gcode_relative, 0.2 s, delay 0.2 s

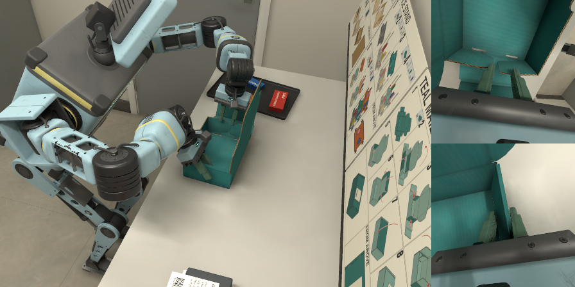R 511 -107 41, 57 -7 -81, -6 -100 5, 26. L 509 122 77, -13 0 -99, -99 4 13, 31. Base. Camera 702 -869 893, -17 71 -68, 96 26 4

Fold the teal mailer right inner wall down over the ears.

T1 G91 G1 X-0.4 Y-0.3 Z0.3 A-0.1 B0.1 C-0.1 S23.7
T2 G91 G1 X0.0 Y0.0 Z0.0 A0.0 B0.0 C0.0 S31.3
